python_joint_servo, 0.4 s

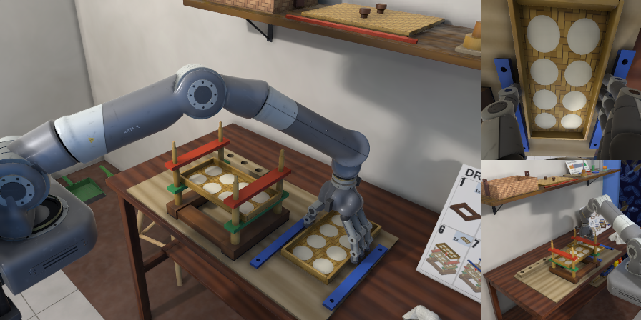R joints 27 66 -13 57 -5 69 33, 668 -394 39, 0 -1 -100, -4 -100 1, 147, tips 0 -87 177, 30 84 179, 0 84 180, -30 84 179. Torso joints 753. Camera -133 -742 786, 64 56 -52, 66 -75 2
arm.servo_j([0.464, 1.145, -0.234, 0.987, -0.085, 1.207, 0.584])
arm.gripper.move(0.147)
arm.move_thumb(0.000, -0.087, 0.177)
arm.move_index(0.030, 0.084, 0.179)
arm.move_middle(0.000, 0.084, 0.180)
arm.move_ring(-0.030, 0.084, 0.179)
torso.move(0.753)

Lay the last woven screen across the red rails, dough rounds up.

arm.servo_j([0.456, 1.110, -0.244, 1.006, -0.096, 1.221, 0.585])
arm.gripper.move(0.132)
arm.move_thumb(0.000, -0.075, 0.180)
arm.move_index(0.030, 0.079, 0.180)
arm.move_middle(0.000, 0.080, 0.180)
arm.move_ring(-0.030, 0.080, 0.180)
